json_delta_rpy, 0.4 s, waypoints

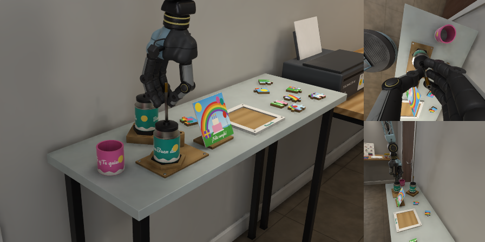R 650 -129 1035, 11 -5 -99, 91 -39 12, 4, tips 0 -14 176, 30 8 177, 0 14 179, -30 9 178. Camera 481 843 1398, 12 -91 -40, -99 -14 2

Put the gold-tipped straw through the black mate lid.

{"arm": {"position": {"x": -3.3, "y": 1.3, "z": -31.8}, "rotation": {"roll": -1.0, "pitch": -2.0, "yaw": 0.0}, "grip": 0.00, "thumb": {"thumb_x": 0.0, "thumb_y": 3.2, "thumb_z": -1.3}, "index": {"index_x": 0.0, "index_y": -0.1, "index_z": -0.1}, "middle": {"middle_x": 0.0, "middle_y": -5.1, "middle_z": -1.6}, "ring": {"ring_x": 0.0, "ring_y": 0.8, "ring_z": 0.0}}}
